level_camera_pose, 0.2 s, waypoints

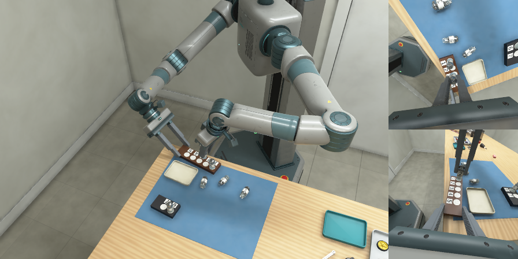R -96 1018 920, 61 67 -42, -57 0 -82, 54. L -4 956 846, -23 95 22, -70 0 -72, 21. Camera 1891, -3 70 71, 100 5 0
R476754480561567458443500418054 L499739462477595522430500428021

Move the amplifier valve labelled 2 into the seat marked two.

R476754480561567458444500417042 L500739461478595521430500428015
